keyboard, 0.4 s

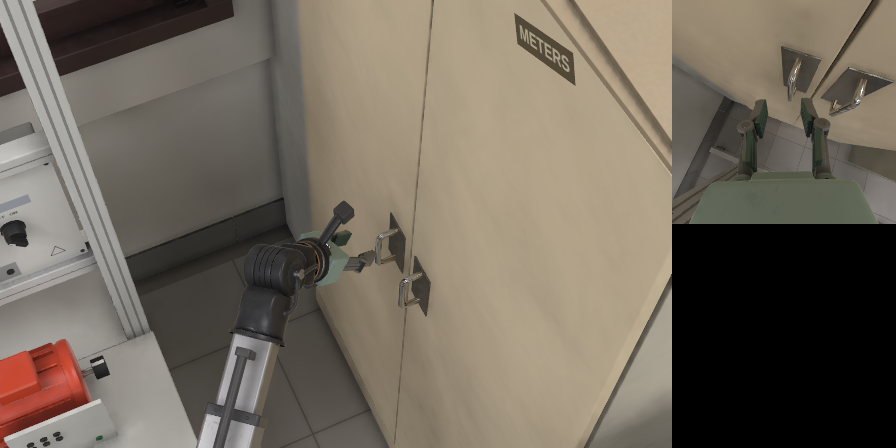R 8 1576 904, 51 67 54, 73 0 -69, 44. Base. Camera 2559, -1 86 52, 100 1 0

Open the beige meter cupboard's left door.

> d16 f27 w7 x5
